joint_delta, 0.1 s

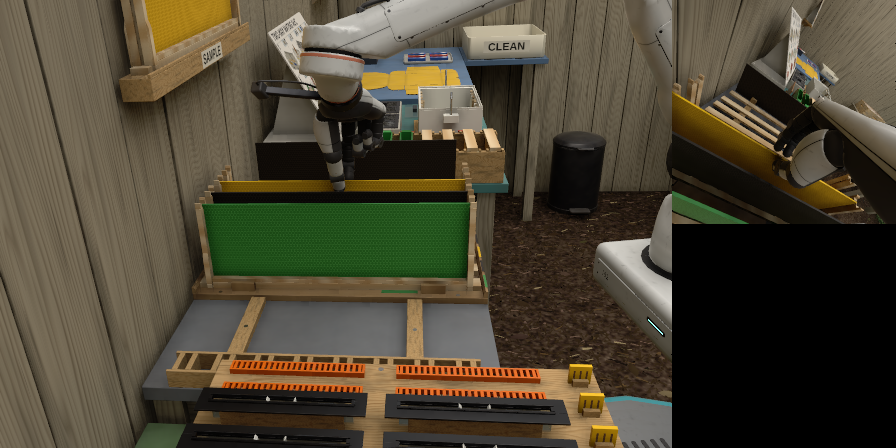R joints 0 25 85 -74 100 82, 636 -164 156, -1 -11 -99, -21 -97 11, 13, tips 21 49 176, 33 84 178, 9 84 177, -14 57 92, -31 55 81. Torso joints 402. Base. Camera 703 847 537, -5 -91 -42, -100 8 -5

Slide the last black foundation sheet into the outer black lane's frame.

R517485484492515461501t500500500i500499500m500500500r500500501l501500503 B500500500
